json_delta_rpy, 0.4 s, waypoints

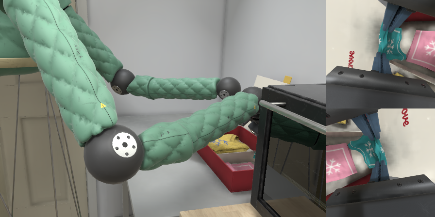R 870 -292 149, 67 18 -72, 74 -7 67, 3. L 880 -213 150, 62 -31 -72, -74 6 -67, 3. Base. Camera 199 -1071 506, 30 92 -26, 95 -31 1

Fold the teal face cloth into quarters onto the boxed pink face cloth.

{"right": {"position": {"x": 5.1, "y": 0.0, "z": -14.7}, "rotation": {"roll": 0.0, "pitch": -1.5, "yaw": -0.2}, "grip": 0.00}, "left": {"position": {"x": 4.6, "y": 1.1, "z": -15.8}, "rotation": {"roll": 0.1, "pitch": -1.7, "yaw": 0.5}, "grip": 0.01}}
